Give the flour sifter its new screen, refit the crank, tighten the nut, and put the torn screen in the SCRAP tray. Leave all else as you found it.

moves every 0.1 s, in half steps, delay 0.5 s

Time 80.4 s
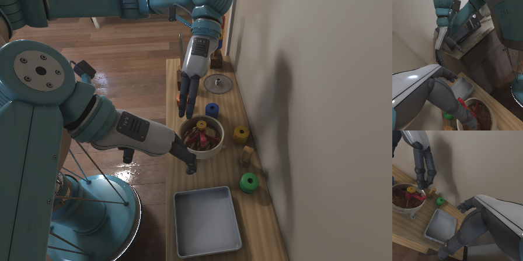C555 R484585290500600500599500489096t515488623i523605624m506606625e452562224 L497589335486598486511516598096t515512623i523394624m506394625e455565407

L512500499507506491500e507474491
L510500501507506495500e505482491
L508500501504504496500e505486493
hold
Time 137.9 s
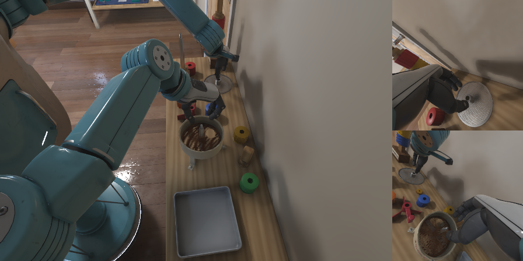C555 R504603332500600500595500532036t515521624i524572626m506572625e456554255 L524629410500600500464500407035t515478624i524428625m506428625e456543410

R500562500 L500540504e500540504
R500574500 L500540502e500542502
R500570500 L500536502e498538502
R500558500 L500530500500500500500e498532500
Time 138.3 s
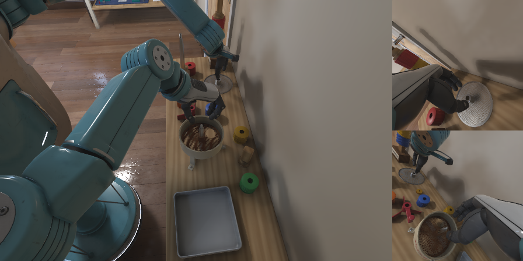C555 R505603332500600500595500532036t515521624i524572626m506572625e456554255 L524629410500600500464500407035t515478624i524428625m506428625e457541409

R500544500 L500518500e498520500
R500534500
R500518500
hold
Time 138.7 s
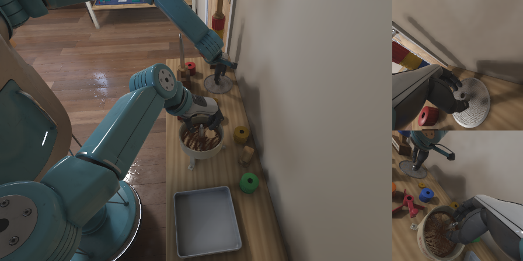C555 R505617332500600500595500532036t515521624i524572626m506572625e456560256 L523637410500600500464500407035t515478624i524428625m506428625e457548409

hold
hold
Rt500506500i500494500m500494500 Lt500494500i500505500m500506500
Rt500512500i500488500m500489500 Lt500488500i500511500m500512500
